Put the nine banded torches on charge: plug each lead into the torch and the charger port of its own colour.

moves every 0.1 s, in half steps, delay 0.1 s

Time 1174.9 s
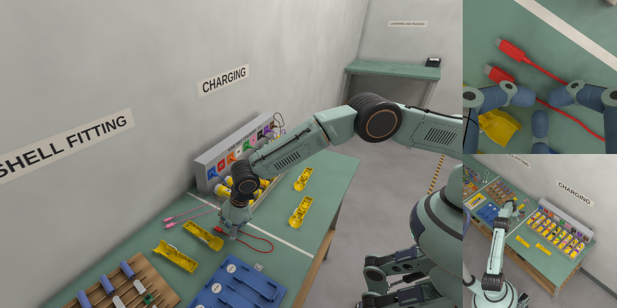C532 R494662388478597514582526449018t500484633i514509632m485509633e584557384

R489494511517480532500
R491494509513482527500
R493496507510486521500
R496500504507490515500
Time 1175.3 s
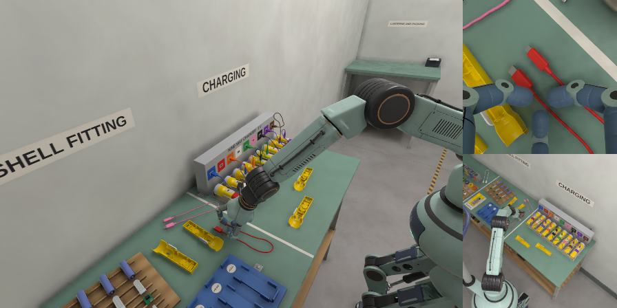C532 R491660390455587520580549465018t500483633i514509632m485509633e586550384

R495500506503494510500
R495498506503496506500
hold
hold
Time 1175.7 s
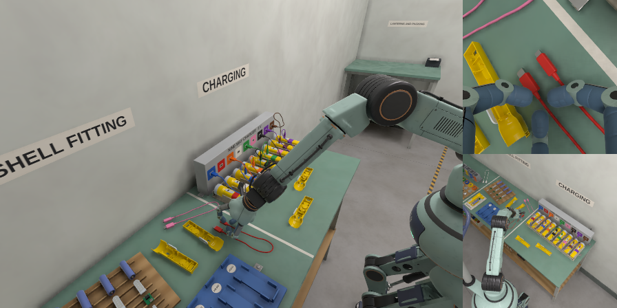C532 R490660391448583520578555470018t500483633i514509632m485509633e587550384

hold
Rt500506503
hold
Rt500506502
Rt500503501
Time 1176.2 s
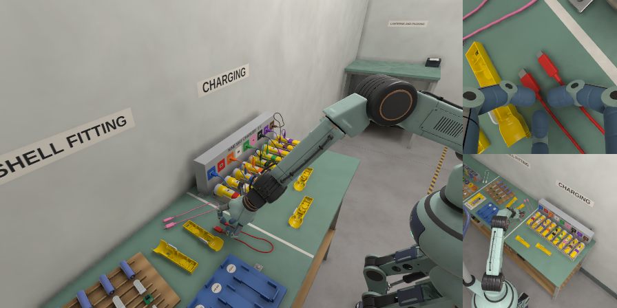C532 R490660391448583520578556470015t500487635i514509632m485509633e587550384

Rt500501501
hold
hold
hold
Rt500500501
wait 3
Rt500494500
hold
Rt500494500
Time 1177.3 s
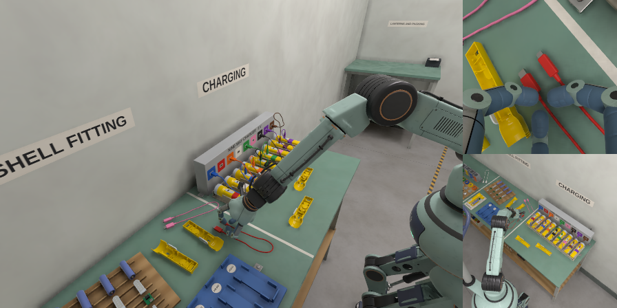C532 R490660391448583520578556470015t500488638i514509632m485509633e587550384

hold
Rt500499500
hold
Rt500500499
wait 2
Rm504497501
Rt500501500
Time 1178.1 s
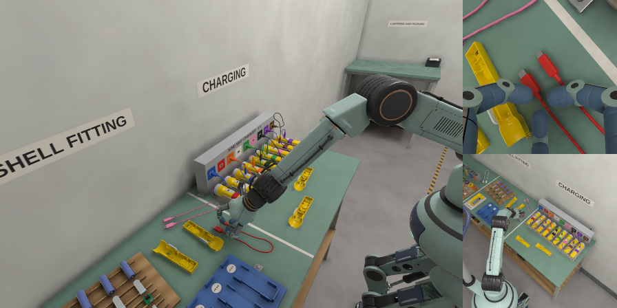C532 R490660391448583520578556470018t500483637i514509632m485509633e587550384

Rm504498501
Rm504498501
Rm504498501
Rm504498501
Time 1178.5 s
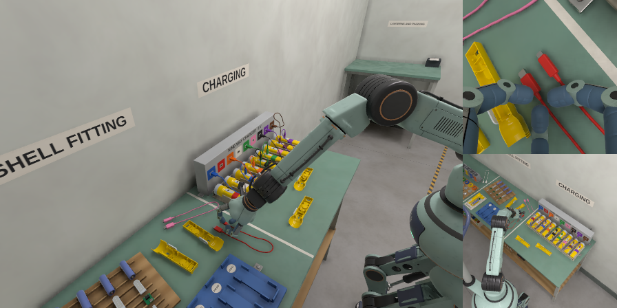C532 R490660391448583520578556470013t500484637i514509632m490506635e587550384

Rm502499501
Rm500500502
Rt500499500m499500502
Rm499501503
Rm499501503
Rm498501503
Rm498501503
R502500500498510498500m497501503
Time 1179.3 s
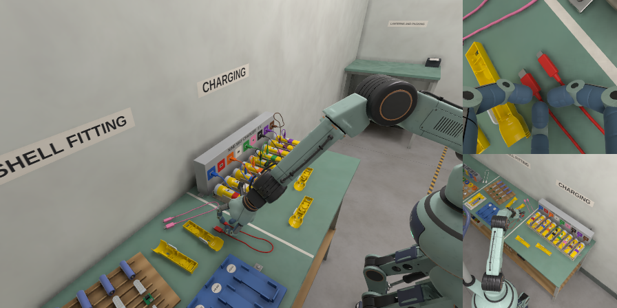C532 R490660391448583520578556470015t500483637i514509632m490506640e587550384

R504498502495522493500m497501503
R506498505493532487500m497501503
R508500505491540485500m497502502
R508500503489546485500m497502502
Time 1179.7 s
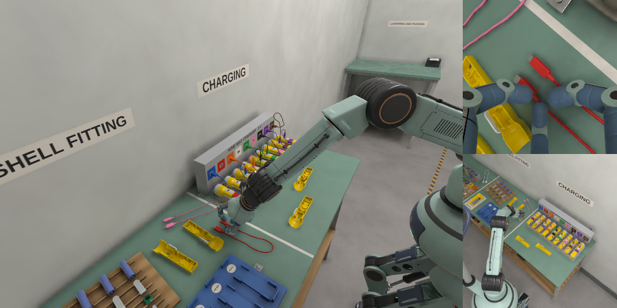C532 R491660392458587526574549454017t500483637i514509632m486507644e586551383

R508500503487548485500m498502502
R510504503487544487500
R510506503489536489500
R508512503493520493500
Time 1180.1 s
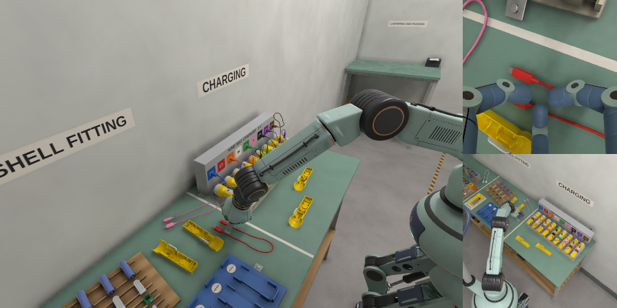C532 R494660393477593528558537427019t500483637i514509632m484510646e583558382

R504516502
R500516502500502500500
R500512500t500500501
R500506500
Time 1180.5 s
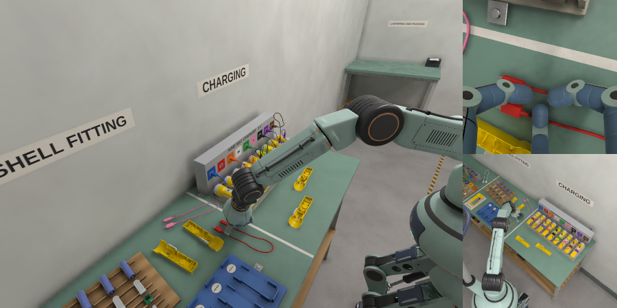C532 R494663393481594528553534423019t500483637i514509632m484509646e582561382

Rm498501502
Rt500500501
Rm498502502
Rm498503502
R505504507m497504502
R513504513t500499501m496505503
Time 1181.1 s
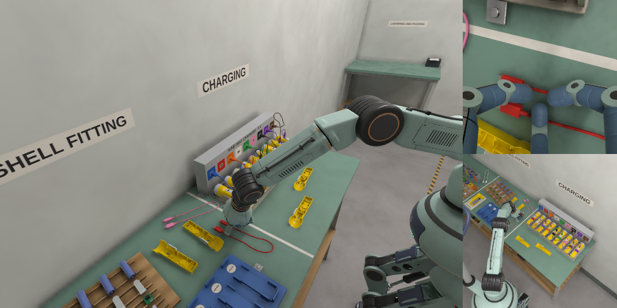C532 R495663393480594528553534423019t500483639i514509632m484508646e582562382

R520506522m497506502
R526506525t500498502
R528508527t500498502m501507501
R528508527t500497503
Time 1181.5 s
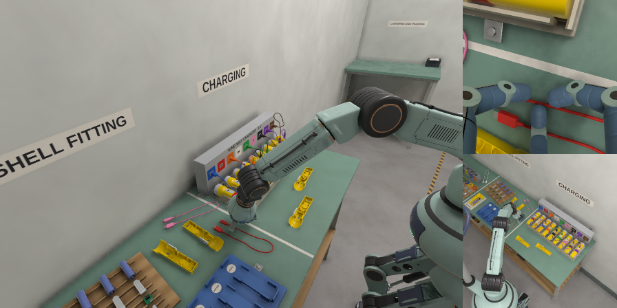C532 R499663397480594527553534423022t500481640i514509632m481510647e584557384

R528508527t500497503
R528506527t500496503
R520496518t500496503
R509488509502498498500t500496503
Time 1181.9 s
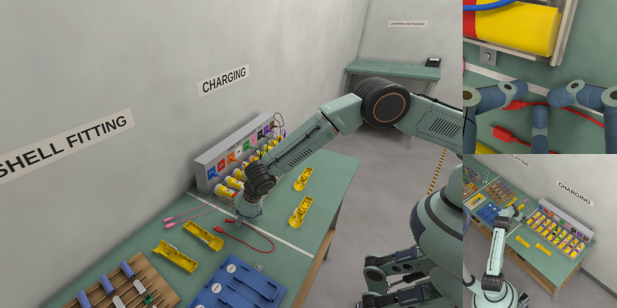C532 R504663402480594527553534422025t500477644i514509632m482512647e586552387

R494482495502496498500m500503501
R485482485500494500500
R478490476500488500500
R476498476500484500500
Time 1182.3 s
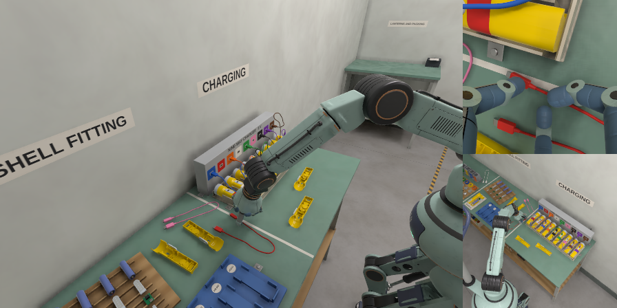C532 R503659400479594527556534425029t500474647i514509632m482516648e586550387

R476500476500482500500
R478500474500480500500
R478500474500478500500
R478500474500478500500
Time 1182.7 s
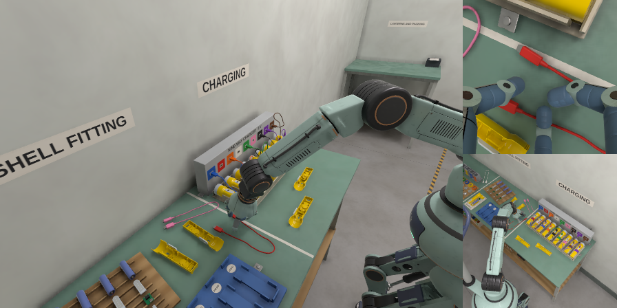C532 R497659394476594523568534435029t500473647i514509632m482516649e585553384

R476500474500480500500
R478502476500482502500
R478504476500486502500
R480508478500490500500
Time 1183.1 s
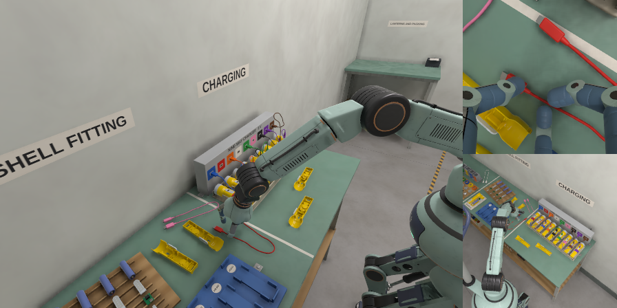C532 R492660389472594520576534444029t500474647i514509632m482516649e584556383

R489520489500494500500
R498526500
R509516515
R515512528m499502501
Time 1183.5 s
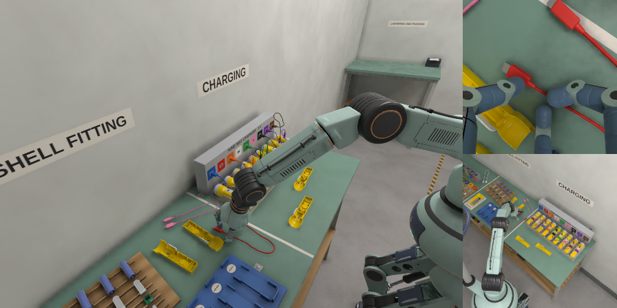C532 R491663387471594519578534447027t500474647i514509632m483513647e583559382

R517508534
R517504532m500504501
R508496517
R502488502
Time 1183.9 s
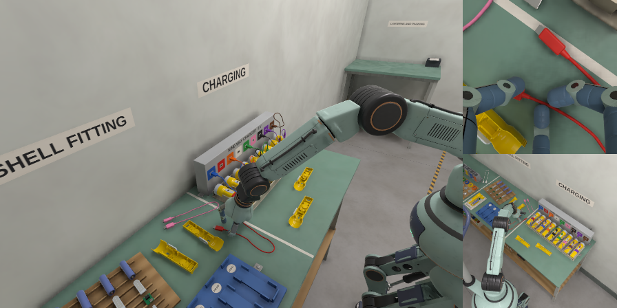C532 R493663393471594519578534447027t500473647i514509632m483513648e584556385

R498488498
hold
hold
hold
R496500500505492509500t500492495m489501487
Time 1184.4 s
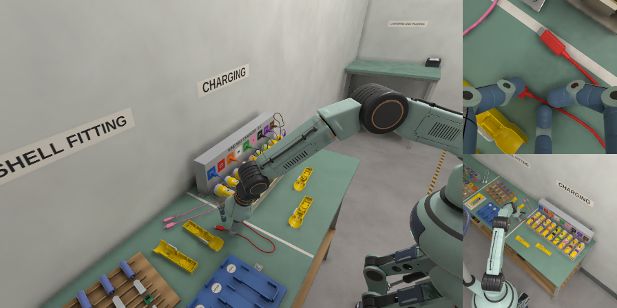C532 R493661392472594519578534447028t500473647i514509632m483516648e584555385

R492498497510484517500t500494489m490500484
R492496495512482519500t500496487
R492498495510482519500t500504491m501498495
R494498495508486517500m508495499
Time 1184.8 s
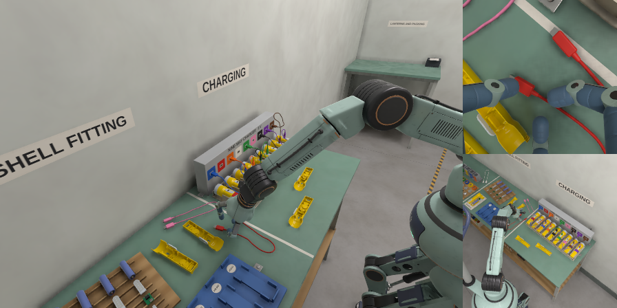C532 R492660392461589522578545457036t500468636i514509632m475515634e586552384

R496500496507490511500t500505498m510494500
R496500498503492508500t500506500m504497500
R498500500501494506500t500507500m504497500
hold
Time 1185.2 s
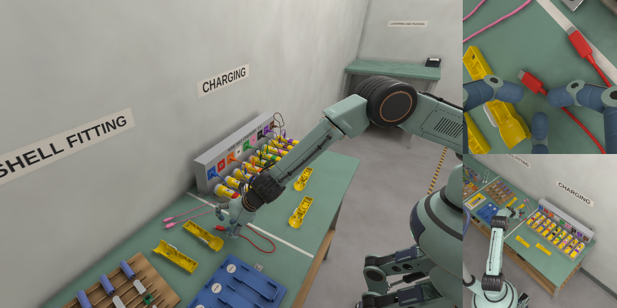C532 R490660391450584522577555466025t500475632i514509632m483510633e586550384

R498500500t500505500
Rt500500499i499499500m501500499
R500500500t500502498i496497497m505498497
R500500500t500499500i500499500m501500500
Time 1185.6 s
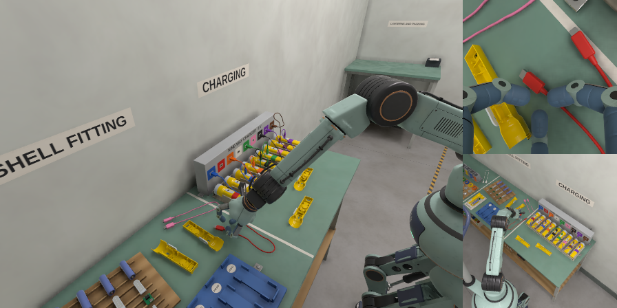C532 R490660391449583522577556467020t500481632i514509632m485509633e587550384

R492508501500498500500t500504499i496498498m505497498
R486516501500496500500t500507497i492496495m508495495
R486524503500496500500t500502501i502502501m498501501
R488526501500496500500i505503503
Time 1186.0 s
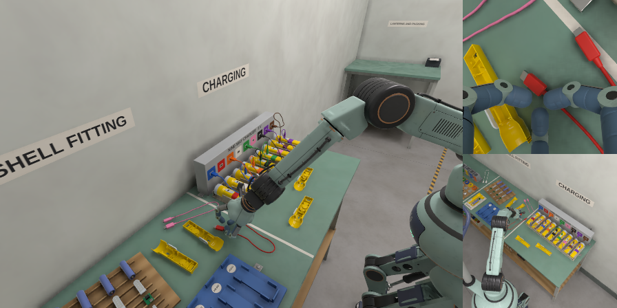C532 R488662391449583521577555469007t500485630i508505629m492505629e585554384

R492524501
R496518500
R498508500
hold
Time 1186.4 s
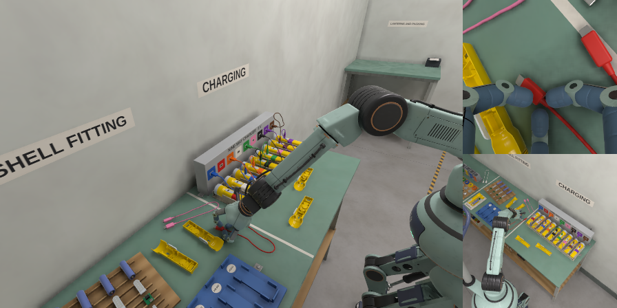C532 R487666392448583520578555470016t500484632i514507632m487508632e584556385

Rm498502501
Ri502502501
Rt500505500i497499501m503499501
hold
Rt500505500i496499501m504498501
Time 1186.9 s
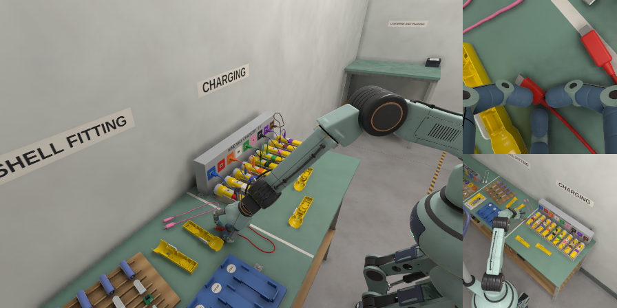C532 R487666391448583520578555470013t500486633i513506632m487507632e584556384

Rt500505500i495499500m504498500
Rt500504500i495498500m505498500
Ri497500500m505498500
Rt500501499i497500498m502499498
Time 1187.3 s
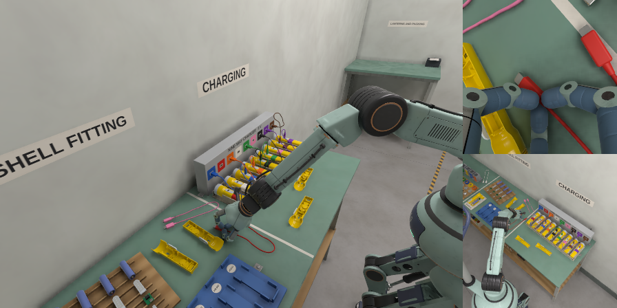C532 R487666392448583520578555470005t500490633i510505633m490505633e584557385

Rt500502498i496498496m504498496
Ri496498496m504497495
Rt500503498i495497496m505497495
Rt500503499i494498496m506498496
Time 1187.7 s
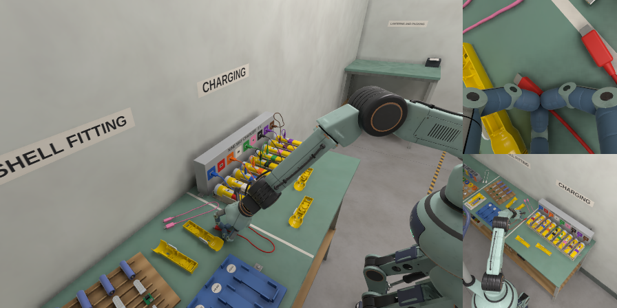C532 R487666392448583520578555470002t500492631i509504632m492504632e584557384

Rt500504499i493497496
Ri493497495m507497495
Rt500504498i492496494m508496494
R500500500t500505497i491496493m509496493
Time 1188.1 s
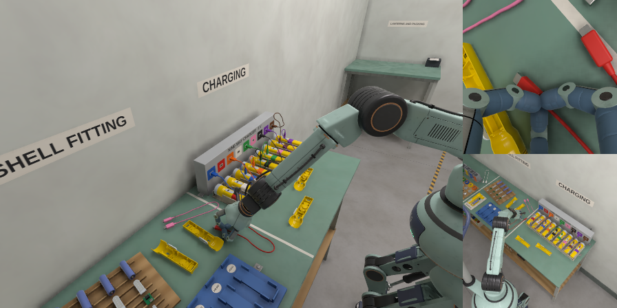C532 R487666392448583520578555470001t500493631i508504632m492504632e584557384

R500494500i490495493m510495493
R500486500t500505497i490495492m511495492
R500478500i490495493m510495493
R500472500
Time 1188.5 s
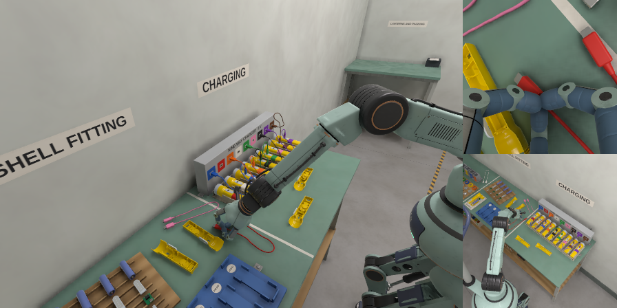C532 R487664392448583520578555470001t500494630i508504632m492504632e584556385

R500470500
R500474500
R500478500
hold
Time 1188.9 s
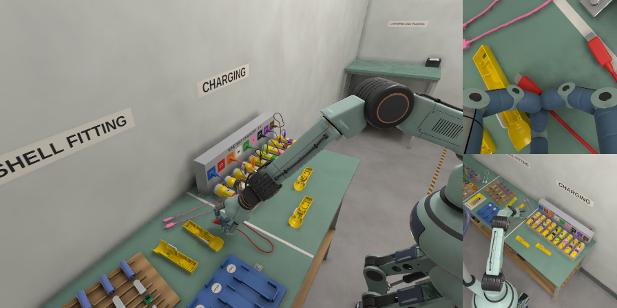C532 R486658392448583520578556470001t500494631i508504632m492504633e586551385

R500498500
hold
hold
R502478496
R507452495
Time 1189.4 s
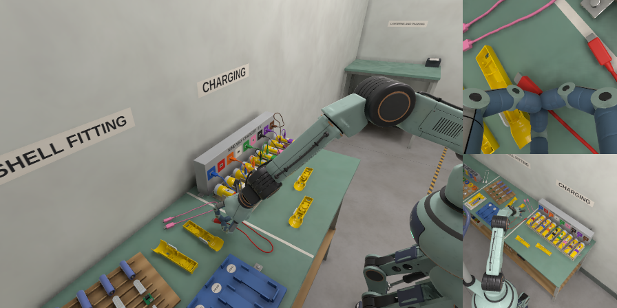C532 R486658392448583520578555470001t500494631i508504632m492504633e586551385

R511430493
R511418493
R513408491
R513400491
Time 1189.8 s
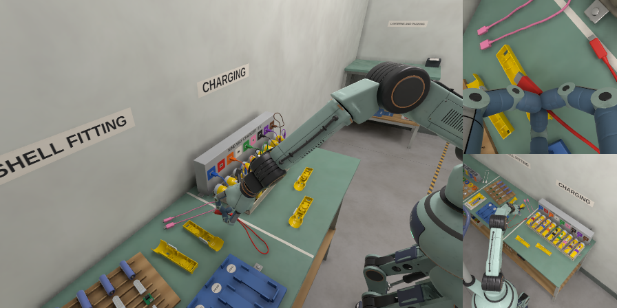C532 R488644390448583520577556470001t500494631i508504632m492504633e591541384

R513396491
R511394491
R511398491
R511398493
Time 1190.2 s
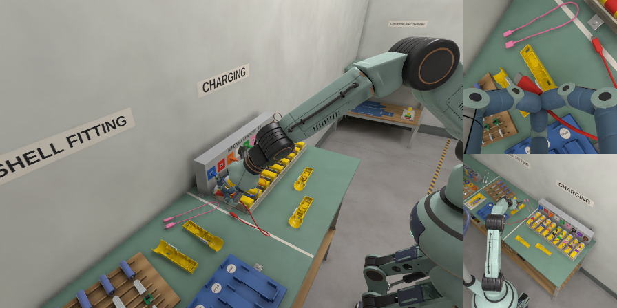C532 R491621388448583520577556470001t500494631i508504632m492504633e600528384

R509396493
R509398493
R509396493
R509396493
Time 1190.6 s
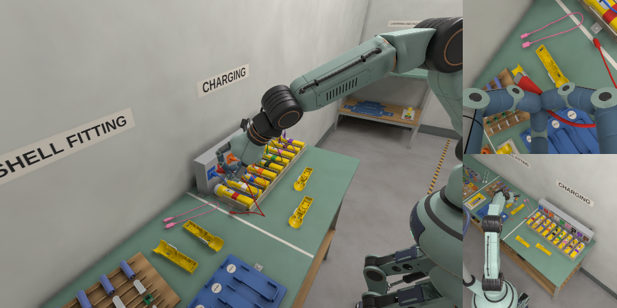C532 R493598386448583520578555470001t500494631i508504632m492504633e608520384

R511396493
R511398493
R509396493
R509396493
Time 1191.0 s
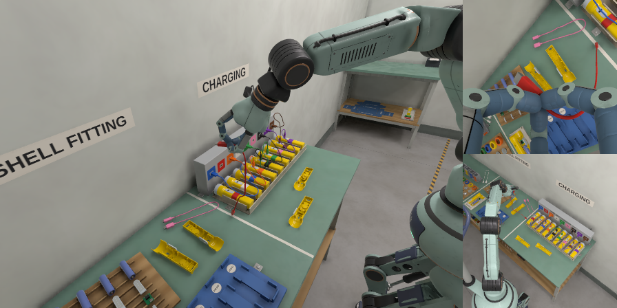C532 R496572385448583520578555470001t500494631i508504633m492504633e615515383

R509406495
R507414495
R507430495
R504444496
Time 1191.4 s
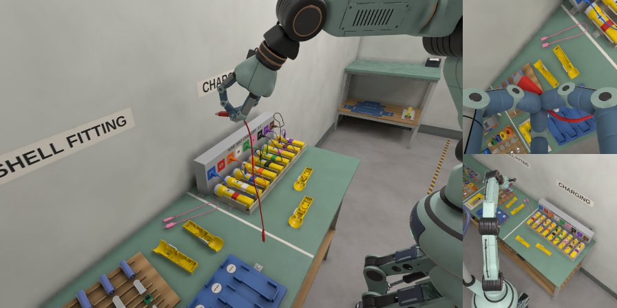C532 R498553383448583519578555470001t500494631i508504632m492504633e615514382

R502460496
R502474498
R502488500
R500496500
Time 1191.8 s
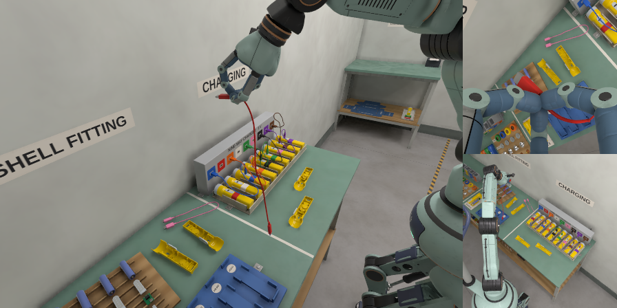C532 R499544383448583520578555470001t500494631i508504632m492504633e614515381

R500500500502502502500
hold
R500500500500500500500
hold
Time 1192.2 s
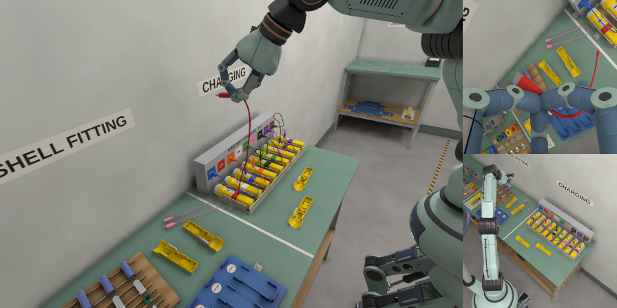C532 R499543382448583520577556470000t500494631i508504633m492504633e614515381

hold
hold
hold
hold
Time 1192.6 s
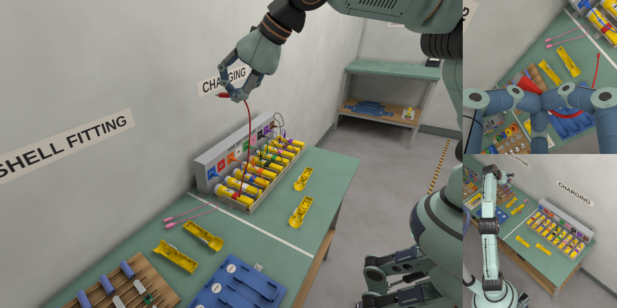C532 R498544383448583520577556470000t500494631i508504633m492504633e614515381

hold
hold
hold
hold
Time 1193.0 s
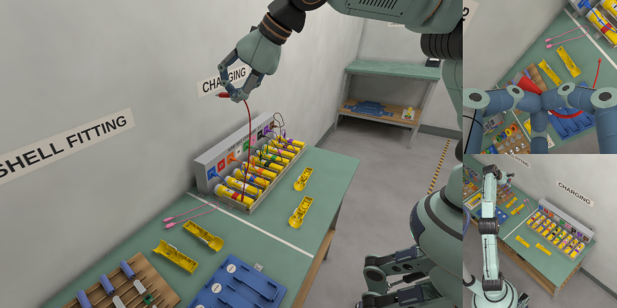C532 R498544383448583520577556470000t500494631i508504633m492504633e614515381

hold
hold
hold
hold
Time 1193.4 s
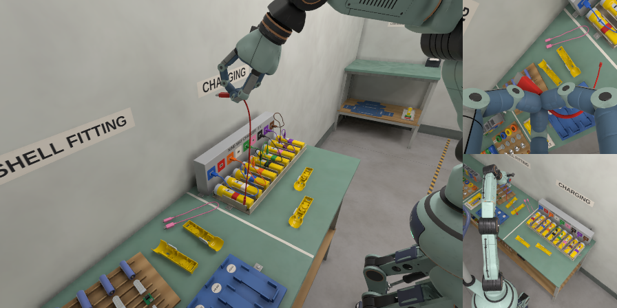C532 R498544383448583520577556470000t500494631i508504633m492504633e614515381

hold
hold
hold
hold
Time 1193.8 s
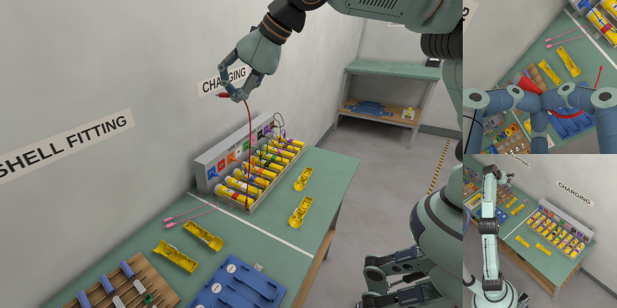C532 R498544383448583520577556470000t500494631i508504633m492504633e614515381

hold
hold
hold
hold
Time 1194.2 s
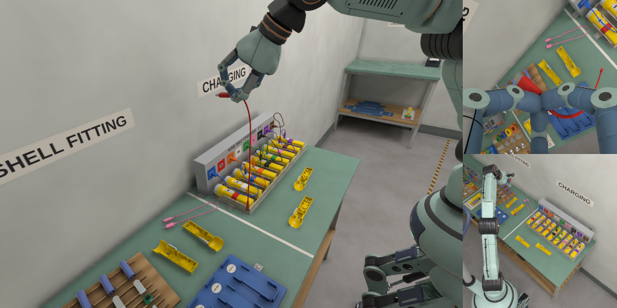C532 R498544383448583520577556470000t500494631i508504633m492504633e614515381

hold
hold
hold
hold
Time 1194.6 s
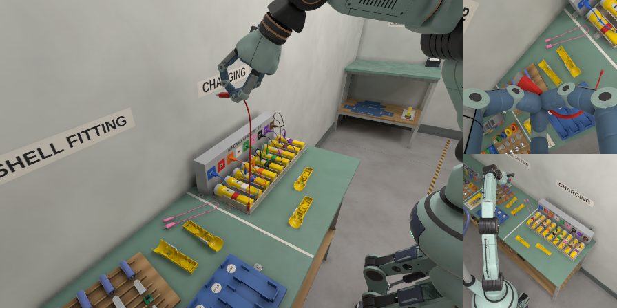C532 R498544383448583520577556470000t500494631i508504633m492504633e614515381

hold
hold
hold
hold
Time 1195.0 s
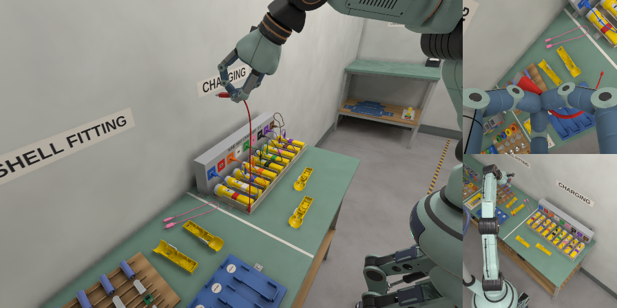C532 R498544383448583520577556470000t500494631i508504633m492504633e614515381

hold
hold
hold
hold
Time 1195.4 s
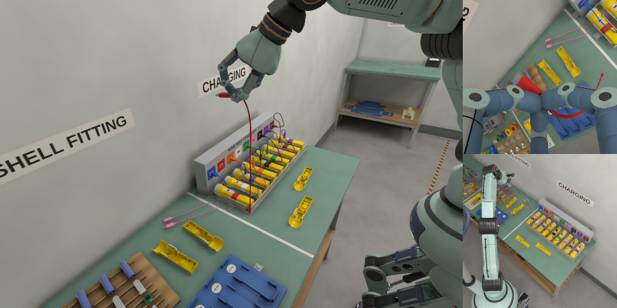C532 R498544383448583520577556470000t500494631i508504633m492504633e614515381

hold
hold
hold
hold
